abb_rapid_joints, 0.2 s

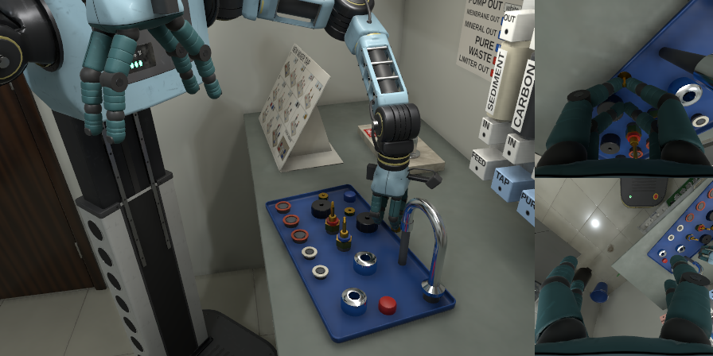R joints -21 134 47 120 -47 83 143, 366 -189 444, 0 0 -100, 0 100 0, 112, tips 19 -66 131, 19 66 131, -19 66 131, -19 -66 131. L joints 74 47 -107 90 -103 61 -34, 466 243 57, 0 0 -100, 14 -99 0, 0, tips 19 9 131, 19 -8 131, -19 -5 130, -19 6 130. Torso joints 829. Base. Camera 717 -435 586, -56 66 -51, 79 61 -7
T_ROB_R: MoveAbsJ [-21.4,134.0,46.5,119.6,-46.9,83.3,143.0], vmax, fine, tool0;
T_ROB_R: g_MoveTo 111.7;
T_ROB_R: Set_thumb [18.6,-65.9,131.2];
T_ROB_R: Set_index [18.6,65.7,131.2];
T_ROB_R: Set_middle [-18.6,65.7,131.2];
T_ROB_R: Set_ring [-18.6,-65.7,131.2];
T_ROB_L: MoveAbsJ [73.7,47.1,-107.5,89.9,-102.9,60.9,-33.9], vmax, fine, tool0;
T_ROB_L: g_MoveTo 0.5;
T_ROB_L: Set_thumb [18.6,8.8,130.5];
T_ROB_L: Set_index [18.6,-7.8,131.0];
T_ROB_L: Set_middle [-18.6,-4.9,130.1];
T_ROB_L: Set_ring [-18.6,6.1,129.9];
Set_torso [829.4];
Set_base [0.0,0.0,0.0];

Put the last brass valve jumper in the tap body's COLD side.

T_ROB_L: MoveAbsJ [76.1,60.7,-106.9,95.2,-100.8,61.9,-41.0], vmax, fine, tool0;
T_ROB_L: g_MoveTo 0.0;
T_ROB_L: Set_thumb [18.6,-2.0,126.1];
T_ROB_L: Set_index [18.6,8.7,123.1];
T_ROB_L: Set_middle [-18.6,9.1,122.9];
T_ROB_L: Set_ring [-18.6,-8.0,122.8];
Set_base [-0.2,0.2,0.0];
